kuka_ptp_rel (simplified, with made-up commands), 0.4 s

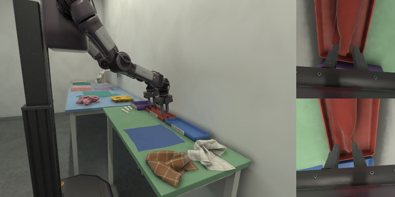R joints 36 -5 -20 39 -13 -65 -58, 616 -80 53, 15 1 -99, 99 -1 15, 25. L joints 39 3 -25 38 -31 -61 -41, 621 125 56, 16 -1 -99, -99 1 -16, 29. Torso joints 870. Base. Camera 60 -936 365, 43 88 -21, 90 -43 3

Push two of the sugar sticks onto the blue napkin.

R: PTP_REL {A1 -6.27, A2 2.23, A3 3.28, A4 14.34, A5 -4.34, A6 -10.16, A7 1.28}
R: GRIP(28.1)
L: PTP_REL {A1 -5.69, A2 2.15, A3 6.35, A4 12.94, A5 -9.36, A6 -9.64, A7 5.04}
L: GRIP(35.9)
